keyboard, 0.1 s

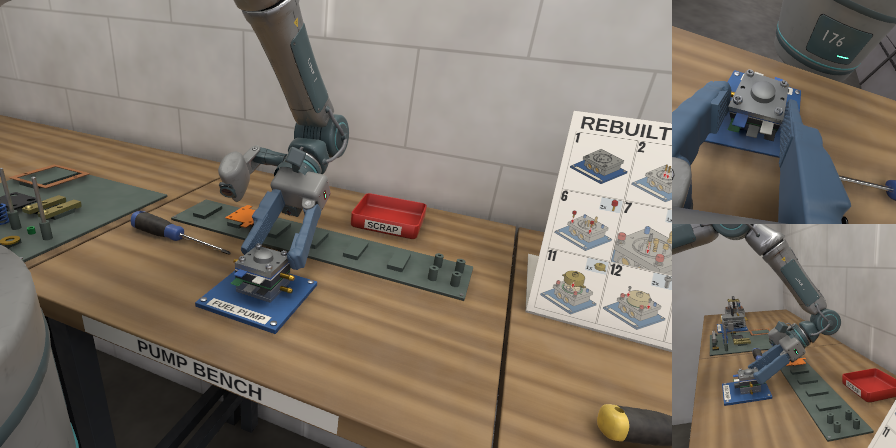R -97 319 564, -35 50 -79, -92 -2 39, 58. Base. Camera 372, 3 43 90, 100 -7 0

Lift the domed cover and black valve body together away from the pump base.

> f1 s1
